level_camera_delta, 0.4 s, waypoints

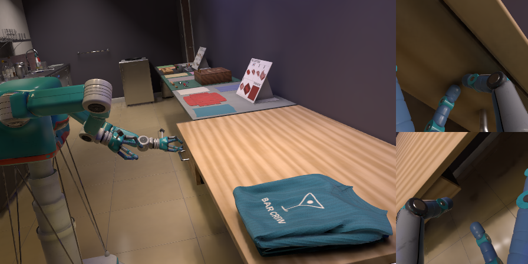R -309 484 1426, 82 55 16, -54 84 -9, 34, tips 0 -24 123, 93 0 111, 0 24 123, -95 0 110. L -164 636 1919, 97 18 17, 18 -98 4, 8, tips 0 9 121, 96 0 108, 0 -12 123, -96 0 109. Base. Camera 1357, -3 29 96, 99 11 0

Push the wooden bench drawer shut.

R502501500500500500501t500499500i504500496m500500500r498500498 L484500497499500501512t500511506i500500500m500500500r500500500 B500500500
